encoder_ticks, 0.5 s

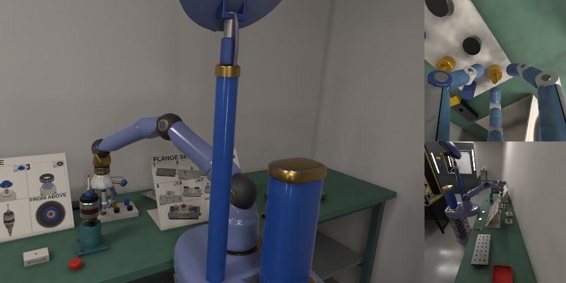R joints -19 56 20 65 -19 62 -73, 579 293 54, 0 0 -100, -38 92 0, 38, tips 0 -27 146, 23 13 147, -23 13 146. Torso joints 587. Base. Camera -669 566 641, 82 -52 -23, -52 -85 5
1831,2687,2274,2783,1837,2754,1217,38,0,-27,146,23,13,147,-23,13,146,587,0,0,2048

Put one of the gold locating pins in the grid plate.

1830,2698,2270,2788,1833,2735,1220,35,0,-25,146,20,12,147,-21,12,147,587,0,0,2048
